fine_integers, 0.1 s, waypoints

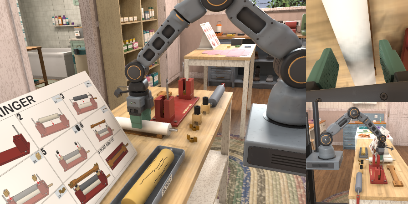R 540 95 48, 0 0 -100, 0 -100 0, 62. Base. Camera 145 838 420, 40 -85 -34, -91 -40 -6
54046,9467,4830,31383,-51,-33,6156,0,0,0

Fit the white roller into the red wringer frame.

54013,9429,3041,31409,91,67,6156,-4,-2,4
